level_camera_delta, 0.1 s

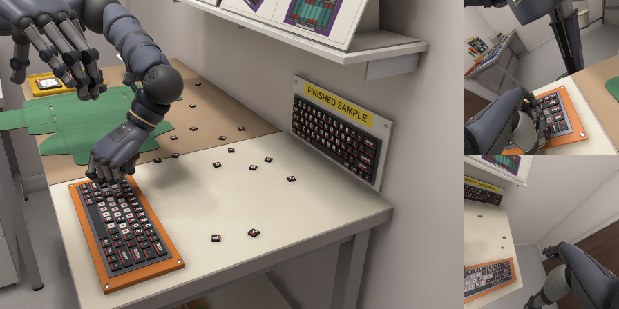R -219 172 515, 0 100 0, 95 0 -32, 96, tips 15 -12 123, 21 106 124, 4 106 125, -13 107 122, -28 104 102. L -234 453 727, -9 99 10, 78 0 63, 4, tips 18 -33 107, 19 -59 108, 7 -44 64, -10 -41 58, -21 -41 53. Base. Camera 485, 0 47 88, 100 0 0

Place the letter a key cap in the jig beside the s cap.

R500500500 L483508493500521500496t501497498i501504498m500500500r499500500l501500500 B500500500
